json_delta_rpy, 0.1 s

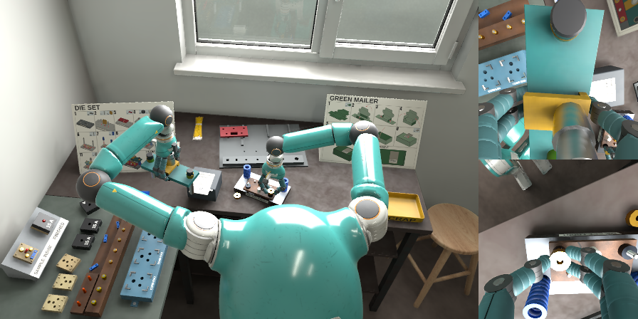R 467 -47 815, -1 0 -100, 53 85 0, 17, tips 0 -17 145, 12 17 147, -12 16 146. L 456 334 989, 0 0 -100, 84 -54 0, 65, tips 0 41 145, 12 -41 146, -12 -41 146. Base. Camera -542 209 1979, 71 -9 -69, -12 -99 1

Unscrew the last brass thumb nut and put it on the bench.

{"right": {"position": {"x": 0.3, "y": -0.4, "z": -0.4}, "rotation": {"roll": 0.0, "pitch": 0.0, "yaw": 11.4}, "grip": 0.01, "index": {"index_x": 0.0, "index_y": -1.0, "index_z": 0.0}}, "left": {"grip": 0.40}}
